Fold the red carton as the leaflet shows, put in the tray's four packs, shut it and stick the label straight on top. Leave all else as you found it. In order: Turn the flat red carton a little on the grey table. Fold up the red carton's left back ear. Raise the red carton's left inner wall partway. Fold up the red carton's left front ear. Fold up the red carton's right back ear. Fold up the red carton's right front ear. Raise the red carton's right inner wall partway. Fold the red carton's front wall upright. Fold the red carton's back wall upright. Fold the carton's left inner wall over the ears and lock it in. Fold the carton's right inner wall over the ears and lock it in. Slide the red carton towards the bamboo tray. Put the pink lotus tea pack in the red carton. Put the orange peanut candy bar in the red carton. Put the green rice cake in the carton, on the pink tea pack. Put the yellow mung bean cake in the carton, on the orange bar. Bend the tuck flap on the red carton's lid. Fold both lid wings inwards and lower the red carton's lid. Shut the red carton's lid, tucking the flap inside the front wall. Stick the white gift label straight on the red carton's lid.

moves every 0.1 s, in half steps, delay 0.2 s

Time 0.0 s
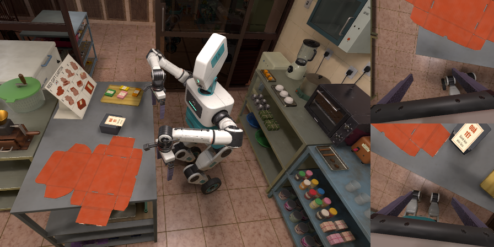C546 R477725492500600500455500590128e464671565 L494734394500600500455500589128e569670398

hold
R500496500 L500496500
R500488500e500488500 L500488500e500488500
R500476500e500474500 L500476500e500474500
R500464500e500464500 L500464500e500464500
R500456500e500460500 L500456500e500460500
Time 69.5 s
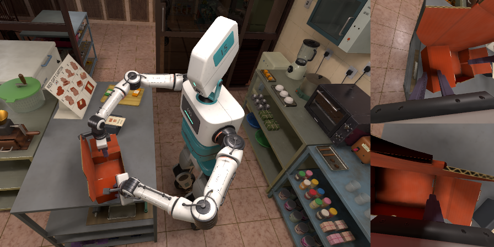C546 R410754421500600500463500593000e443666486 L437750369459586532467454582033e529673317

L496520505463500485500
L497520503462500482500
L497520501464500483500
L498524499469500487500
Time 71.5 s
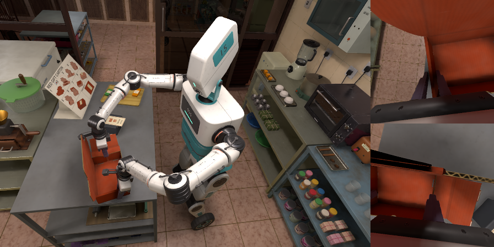C546 R410754422500600500463500593000e443666486 L438763368476597490463500593009e508667333

L496496499
hold
hold
hold
hold
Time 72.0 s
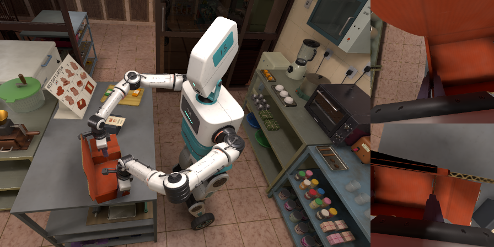C546 R410754422500600500463500593000e443666486 L438763368476597489463501593008e508667334

L496508499504500501509
L496516499
L496520499
L498522499500500500509
L498524499
L498524499501500498509
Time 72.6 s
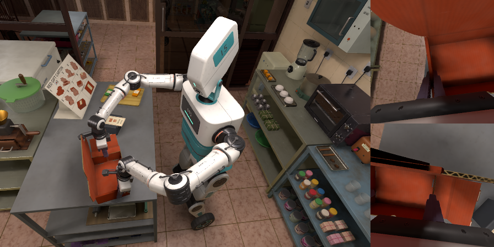C546 R410754421499600499463500593000e443666486 L438764368475596490463500593009e508668333

hold
hold
hold
hold
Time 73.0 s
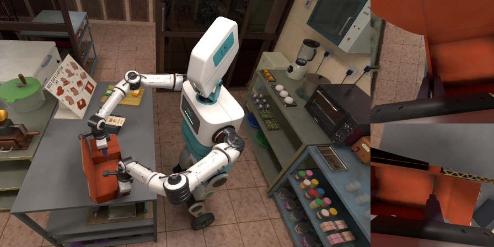C546 R410754421500600500463500593000e443666486 L438766368475596490463500593009e508669333

L500516500
L500520500
hold
L500516500
hold
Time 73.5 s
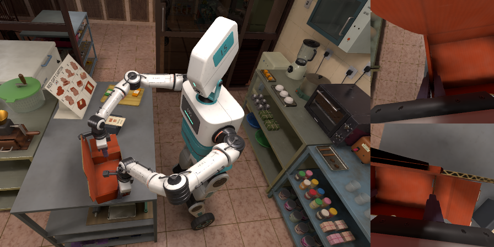C546 R410754421500600499463500593000e443666486 L438767368475596490463500593009e508670334

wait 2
L496504499
hold
L496504499500500500500
hold
L496504499500500500510
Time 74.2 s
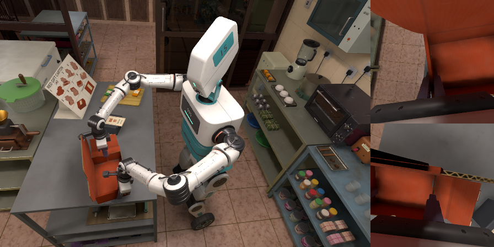C546 R410754421500600500463500593000e443666486 L438767368475596490463500593009e508670333

L496504499500500500503
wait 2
L498498499
L500484500501500498500
L500476500
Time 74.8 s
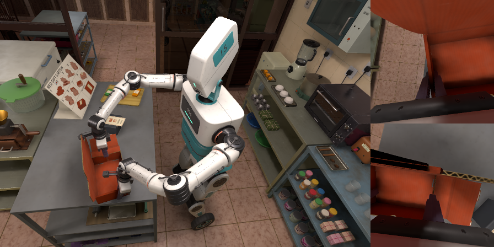C546 R410754421500600500463500593000e443666486 L438767368475596490463500593012e508670333

L498486499
hold
hold
L496500499500500500497
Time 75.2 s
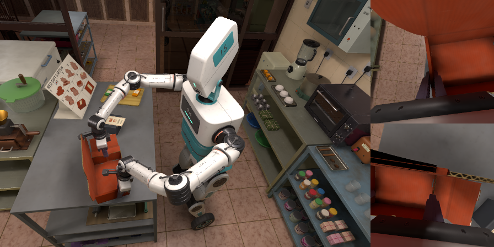C546 R410754422500600500463500593000e443666486 L438763368476597491463500593012e509668333

L496498499
L496496499
L498498499
hold
hold
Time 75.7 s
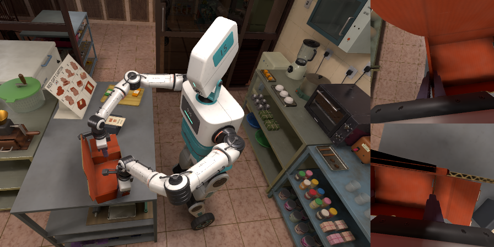C546 R410754422500600500463500593000e443666486 L438762368476596490463500593010e509668333

L498510499
L498518499
L498522499
L498522499
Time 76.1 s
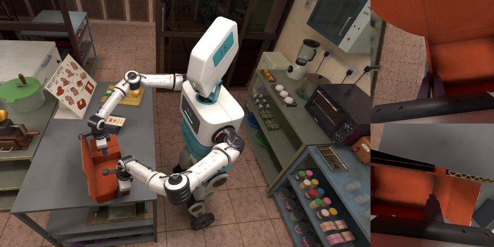C546 R410754421500600500463500593000e443666486 L438764368475596490463500593009e508669333

L498520499
L498518499
hold
hold
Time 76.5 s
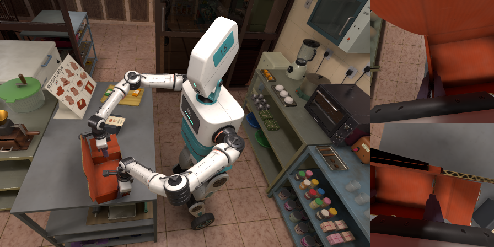C546 R410754421500600500463500593000e443666486 L438766368475596490463500593009e508670333

hold
R501492492500500500500
R505462474496500499500
R513454441485502499500
R522470416477504500500
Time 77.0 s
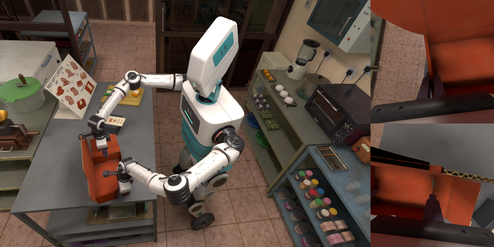C546 R410752420500600499463501593000e443665486 L438767368476597490463500593009e508670333

R526486403472504501500e504500484
R525492401470502500500e504506484
R524492398468502501500e501514479
R524494398468504501500e502520482
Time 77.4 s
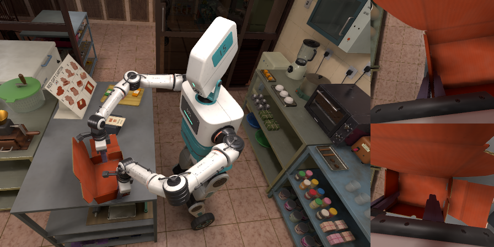C546 R416745399500598479465519592000e443665482 L438767368476597490463500593009e508670333

R526492399468504499500e504522478
R526492399468504499500e505522474
R523494400468504499500e506522472
R522500410472502501500
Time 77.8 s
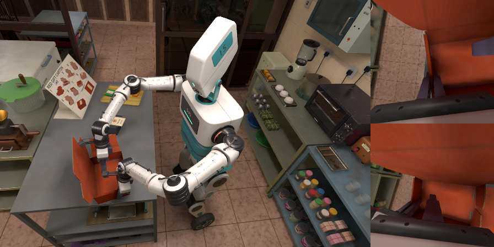C546 R420744380499592460467538587000e445669476 L438767368476597490463500593009e508670333

R515514440480502501500
R506528470489502500500
R502532490
R499530497 L500504500
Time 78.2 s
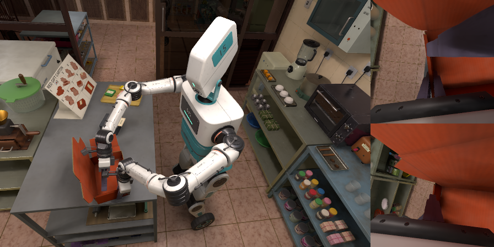C546 R424745364498583445469552580000e446675472 L438767368476597490463500593009e508670333

R498530499
R497540501 L500506500
R501552503
R501562504
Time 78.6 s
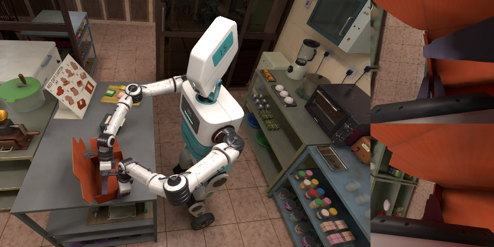C546 R424748362498582443469554578000e446678471 L438767368475596490463500593009e508670333

R501562504
R501560504 L498506499
R501540504 L498504499
R500518506e502490490 L498502499
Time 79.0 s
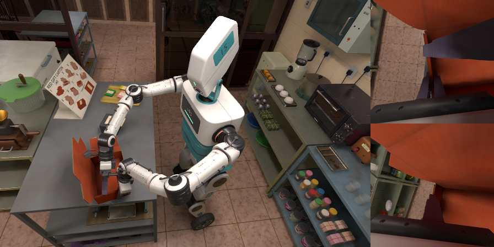C546 R424748362498580441469556577000e446679472 L438767368475596491463499593009e509671333

R501496504e500480494
R501476503e500474500
R500474500
hold
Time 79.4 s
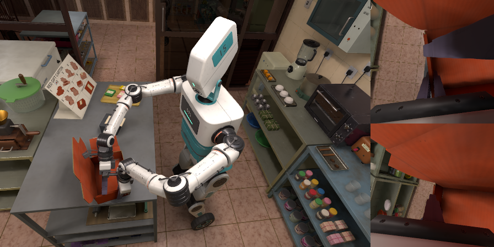C546 R425746363498583444469553579000e446675472 L438767368476597490463500593009e508670333

hold
R500500500
hold
hold
R502500501
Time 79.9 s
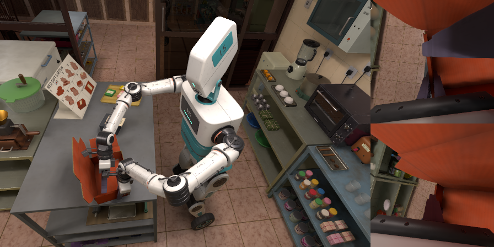C546 R424745363498583444469553579000e446674472 L438767368476597490463500593009e508670333

R504498501 L500500500
hold
hold
R498514499
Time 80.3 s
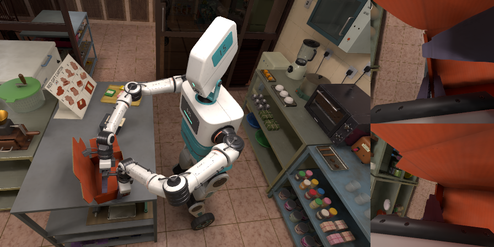C546 R425744363498583444469553579000e446674472 L438767368476597490463500593009e508670333

R498526499
R498530499
R497526501
R501528504
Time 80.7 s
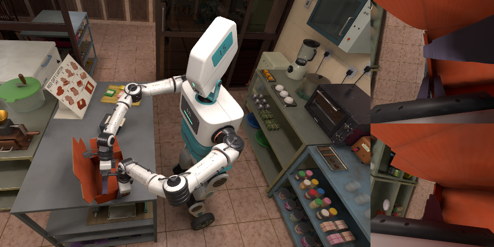C546 R424748363498582444469553579000e446676471 L438767368476597490463500593009e508670333

R502534507
R502542507
R501548509
R501550509
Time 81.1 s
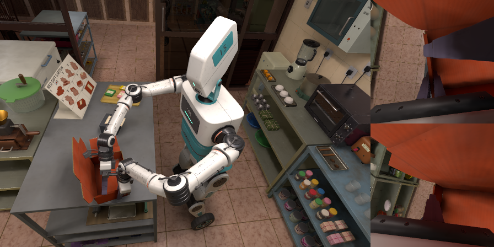C546 R424748363498581441469555578000e446678472 L438767368476596490463500593009e508670333

L500500500
hold
hold
hold
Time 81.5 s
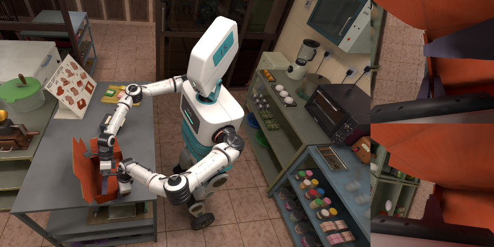C546 R424748363498580441469556577000e446678473 L438767368475596490463500593009e508670333

hold
hold
hold
hold
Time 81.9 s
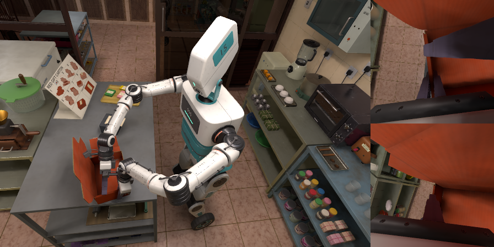C546 R424748363498580441469556577000e446678473 L438767368476596490463500593009e508670333

hold
hold
hold
hold
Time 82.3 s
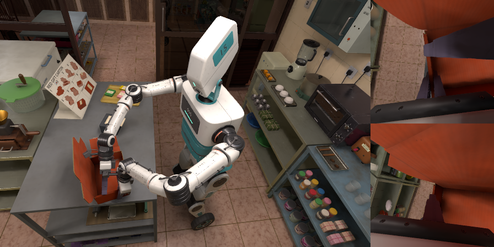C546 R424749363498580441469556577000e446678473 L438767368476596490463500593009e508670333

hold
L496504499
hold
hold
hold
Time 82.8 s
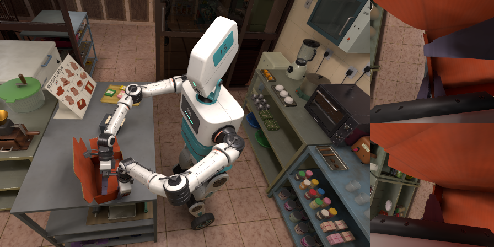C546 R424749363498580441469556577000e446678473 L438767368476596490463500593009e508671333

hold
L499504497500500500504
hold
hold
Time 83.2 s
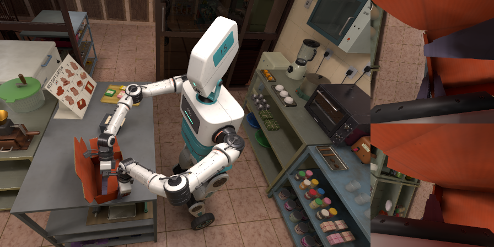C546 R424749363498581441469556577000e446678473 L438767368475596490463500593009e508671333

hold
L496500499
L494496500
L496496501
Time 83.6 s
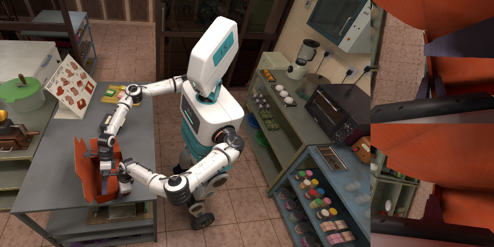C546 R424749363498581441469556577000e446679473 L438767368475596490463500593013e508670333

hold
hold
L497504497
hold
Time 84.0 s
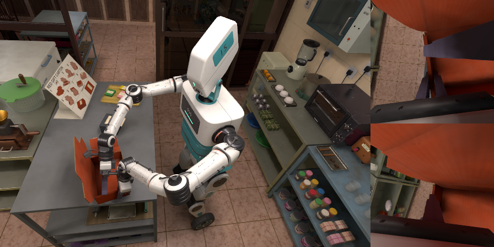C546 R424749363498581441469556577000e446679473 L438766368475596490463500593013e508670333

hold
L496504499501502498500
L495506496
hold
L497506497
hold
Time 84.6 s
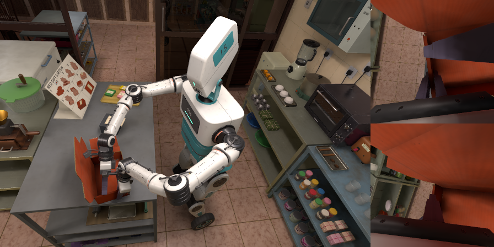C546 R424749363498581441469556577000e446678473 L438766368476597490464500593013e508670333

hold
R502526507
R502506505
R503486503
R504468499
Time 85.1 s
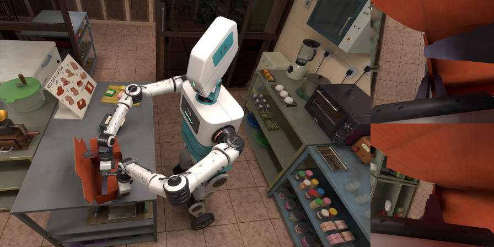C546 R424749363498582443469554578000e446678472 L437767367476597491464500593013e508670333

R503470499
hold
hold
hold
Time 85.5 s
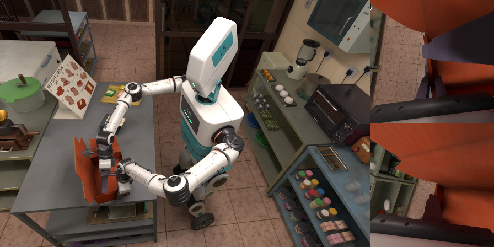C546 R425744363498583444469553579000e446675472 L437766368476597491464500593013e508670333

R489496549507500505534 L500502500500500500495
R477490600514500507500e481458572 Le498502499
R470488623518500509500 L499500502
R475490623520500509500
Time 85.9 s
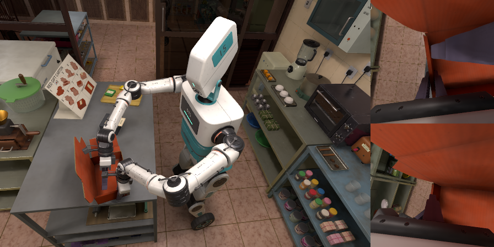C546 R422743373495585448468548582006e444670480 L437767367476597491464500593009e508670333

R475490621521500507500
R473490622521500507500e501462575
R472490624520500509500
R475488623520502509500
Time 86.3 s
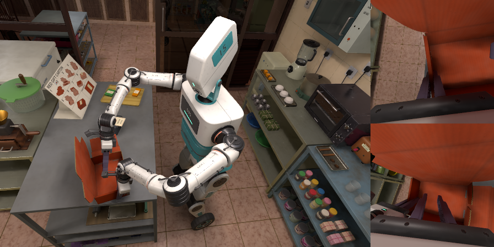C546 R416741400489591461465533588034e442662497 L437766368476597491464500593009e508671333

R475490621521502507500
R474490620521500507500e516478567
R472492619517500506500e520484573
R470492619511500504500e525494579
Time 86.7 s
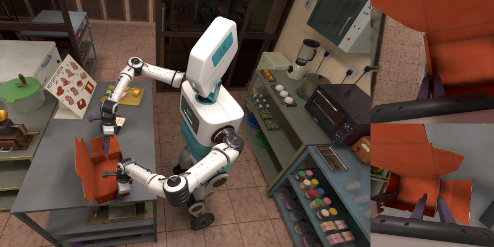C546 R411738426482595474464518591034e445657513 L437766368476597491464500593009e508671333

R465496615498500499500e532510593
R464502606485500495500e539526597
R469522587478500490500e540538584
R476540560472500488500e531544560
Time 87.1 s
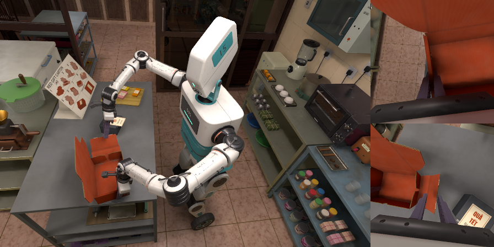C546 R404737451482595473464519591034e452659533 L437766368476597491464500593009e508670333

R489558526471500487500e521546537
R501568498470500489500e507546515
R510550474477500492500
R516522457485502495500
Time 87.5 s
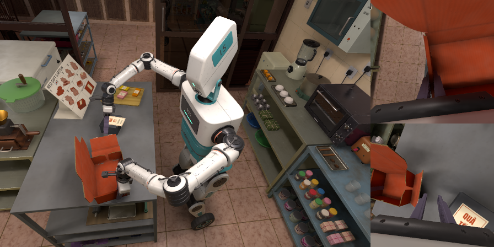C546 R401749458491588453466542584034e457669542 L437766368476597491464500593009e508671333

R522502444489500496500
R523494442491500497500
R523486442494500498500
R522482444496500499500
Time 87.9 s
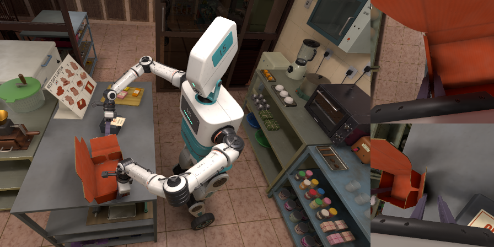C546 R405751447494583444469551580034e455672540 L437766368476597491464500593009e508671333

R526486439500498500500e481482470 Le497500501
R527492442506498502500
R525500449 L498502506502500501500
R519504460506500500500 L498500506
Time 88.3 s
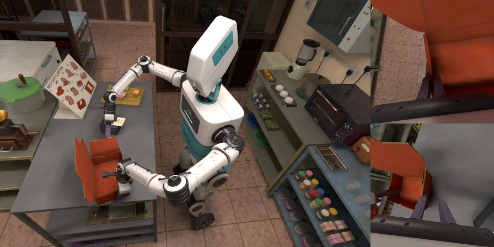C546 R409745435493582444469552579034e452668535 L438766367476597490463501593009e508670333

R517506466 L498500506502500501497
R517508464
R516512474 L494500511502502501500
R503510491 L496500505500500500507
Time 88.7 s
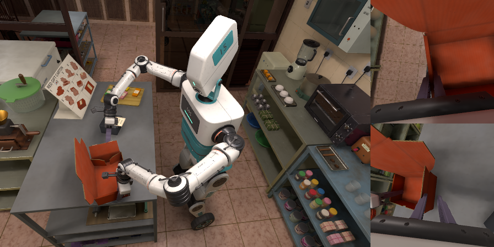C546 R412744428493584446469550581034e449667529 L438766367476597490463500593009e509671333

hold
hold
R500502500
hold
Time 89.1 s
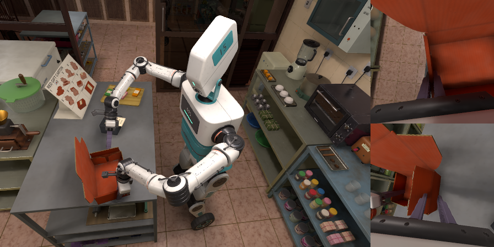C546 R413745427493584446469550581034e449667529 L437767367476597490463500593009e508671333

hold
hold
R504512489
R506520477
R508528473
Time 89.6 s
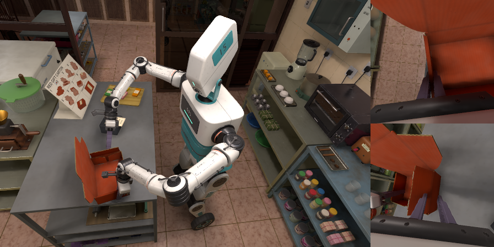C546 R413746426493584445469550581034e449667528 L437767367476597490463500593009e508671333

R509528476504500501500
R507522481515500505500e485482454
R505514487526498510500e483464441
R503512492534500512500
